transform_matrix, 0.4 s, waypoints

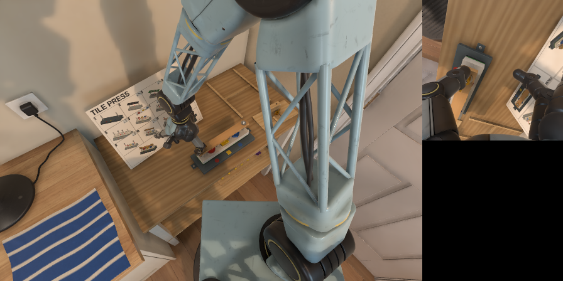R 421 313 928, 0 -1 -100, 50 87 0, 79, tips 0 -53 176, 30 125 157, 0 49 178, -30 124 157. Base. Head 1 59. Camera 8 205 1646, 52 1 -85, 2 -100 0
matrix: -0.865 0.502 0.000 0.421 0.502 0.865 -0.006 0.313 -0.003 -0.005 -1.000 0.928; gripper: 0.079; thumb: 0.000 -0.053 0.176; index: 0.030 0.125 0.157; middle: 0.000 0.049 0.178; ring: -0.030 0.124 0.157
base: 0.000 0.000 0.000
head: 0.022 1.023

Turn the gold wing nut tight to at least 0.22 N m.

matrix: -0.865 0.502 0.002 0.454 0.502 0.865 -0.004 0.320 -0.004 -0.003 -1.000 0.927; gripper: 0.067; thumb: 0.000 -0.048 0.176
head: 0.022 1.025
